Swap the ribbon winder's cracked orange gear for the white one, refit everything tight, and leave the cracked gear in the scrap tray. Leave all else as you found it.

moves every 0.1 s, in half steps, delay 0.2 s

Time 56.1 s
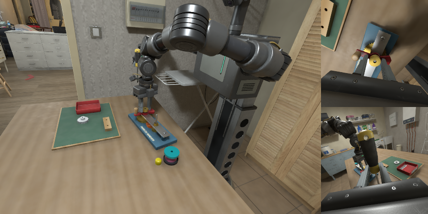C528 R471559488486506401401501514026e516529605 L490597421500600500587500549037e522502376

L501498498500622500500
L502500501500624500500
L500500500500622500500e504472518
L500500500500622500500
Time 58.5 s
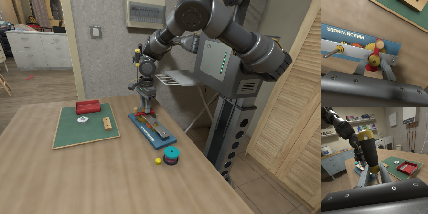C528 R471559488486506401401501514026e516529605 L490597421500600500447500585037e525488386

hold
hold
hold
hold
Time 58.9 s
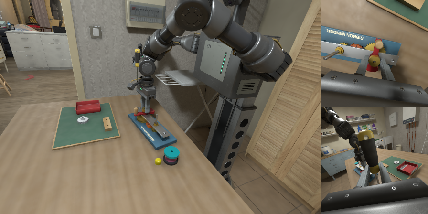C528 R471559488486506401401501514026e516529605 L490597421500600500447500585029e525488386

hold
L502500501500476500500
L502500501500432500500
L500498500500394500500
L500498500500378500500
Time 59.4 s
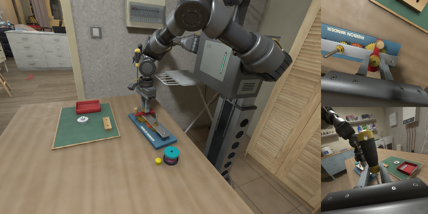C528 R471559488486506401401501514026e516529605 L490597421500600500433500574029e524489385

L500498500500376500500
L500500500500376500500
L499500502500376500500
L499500502500378500500
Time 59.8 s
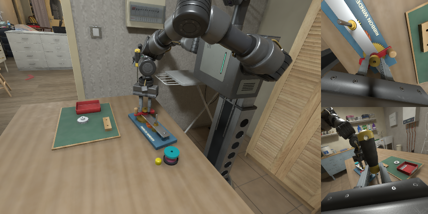C528 R471559488486506401401501514026e516529605 L490597421500600500400500502029e523494380

L499500502500378500500
L499500502500378500500
L497500500500376500500e498522486
L498498499500376500500
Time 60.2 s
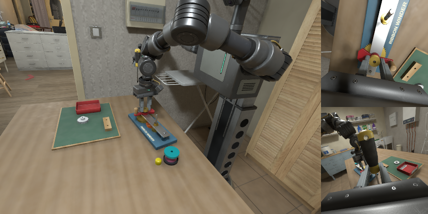C528 R471559488486506401401501514026e516529605 L490597421500600500431500428029e522500377

L498498499500376500500
L498498499500378500500
L498498499500378500500e497520490
L498498499500376500500e499502502
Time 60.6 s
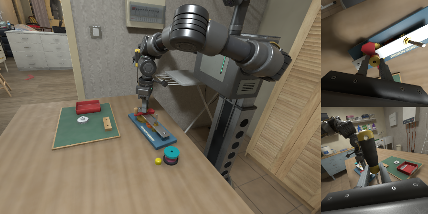C528 R471559488486506401401501514026e516529605 L490597421500600500506500400029e522505374

L498498499500376500500
L498500499500378500500e500496503
L498500499500378500500e500494503
L500500497500378500500
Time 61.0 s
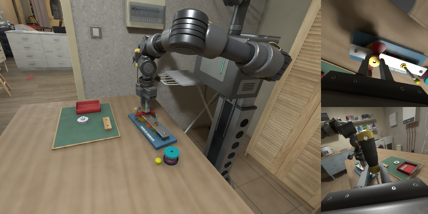C528 R471559488486506401401501514026e516529605 L490597421500600500577500437029e521506374

L500500497500376500500e500500500
L500498497500376500500
L500498497500376500500e502492501
L500498497500378500500e500496503
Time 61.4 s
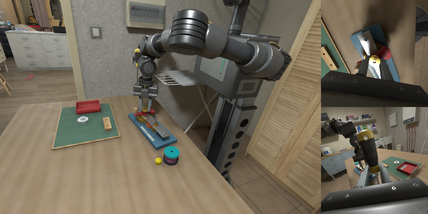C528 R471559488486506401401501514026e516529605 L490597421500600500599500514029e521506374

L501498498498380499500e500494503
L501498498498378499500e500496503
L501498498500378500500
L501500498500378500500e498514496
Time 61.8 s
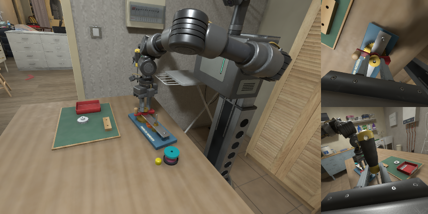C528 R471559488486506401401501514026e516529605 L490597421500600500557500582029e522505374

L501500498500402500500
L501500498500446500500
hold
hold
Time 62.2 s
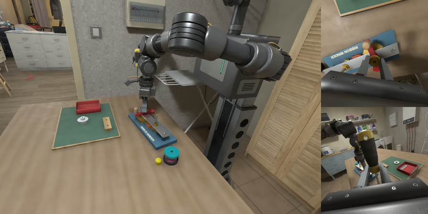C528 R471559488486506401401501514026e516529605 L490597421500600500496500600029e521508373

hold
L501500498500500500510
L501500498500500500509
hold
hold
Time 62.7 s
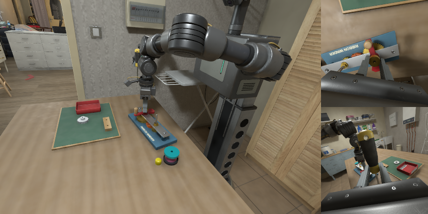C528 R471559488486506401401501514026e516529605 L490597421500600500495500600037e521508373

L502498501500524500500
L502498501500568500500
L500500500500604500500e503476510
L500500500500620500500
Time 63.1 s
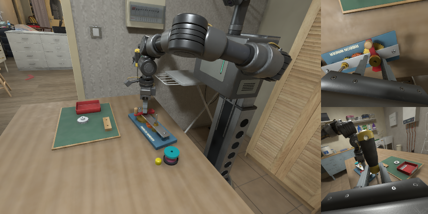C528 R471559488486506401401501514026e516529605 L490597421500600500505500600038e521507373

L500500500500624500500
L500498500500622500500
L500500500500622500500e504472515
L500498500500622500500
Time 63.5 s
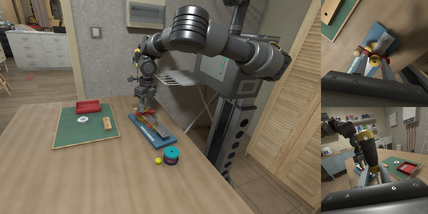C528 R471559488486506401401501514026e516529605 L490597421500600500575500566038e522502375

L500498500500622500500
L500500500500620500500
L500500500500624500500e504474518
L498500499500624500500
